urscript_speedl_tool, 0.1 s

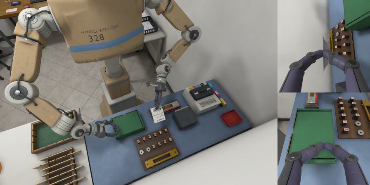R -127 820 252, 70 68 23, 32 0 -95, 0, tips 0 -7 145, 0 7 146. L 104 757 361, -20 36 -91, -14 91 39, 0, tips 0 5 145, 0 -6 146. Base. Camera 941, 0 85 52, 100 0 0

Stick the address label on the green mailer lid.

speedl(in_tool([-0.003, 0.001, -0.002, 0.00, 0.00, 0.00]), a=5) # right
rq_move(255) # right
set_thumb([0.000, 0.000, 0.000]) # right
set_index([0.000, 0.000, 0.000]) # right
speedl(in_tool([0.223, 0.041, 0.114, 0.00, 0.00, 0.00]), a=5) # left
rq_move(254) # left
set_thumb([0.000, 0.000, 0.000]) # left
set_index([0.000, 0.000, 0.000]) # left
set_base([0.000, 0.000, 0.00])
